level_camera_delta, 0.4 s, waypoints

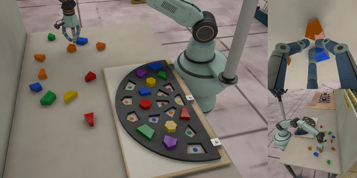R -315 678 1109, -1 100 0, -42 0 91, 14, tips 0 -15 147, 13 8 147, -13 8 147. Base. Camera 742, 2 69 73, 100 -2 0

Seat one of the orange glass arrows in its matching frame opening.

R498503498500510500534t500480500i517509500m483510500 B500500500
